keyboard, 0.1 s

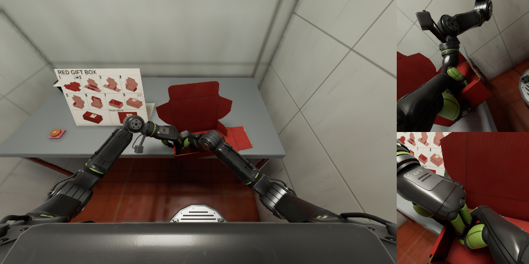R -89 584 334, -56 81 -19, -17 11 98, 3, tips 15 37 125, 23 55 125, 7 56 125, -10 41 66, -21 39 60. L -109 562 331, 16 98 5, -98 17 -11, 10, tips 15 -31 124, 23 -58 124, 6 -54 123, -10 -44 55, -22 -42 51. Base. Head 0 54. Camera 1406, 0 81 59, 100 0 0

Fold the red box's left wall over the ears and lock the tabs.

L> f1 x10
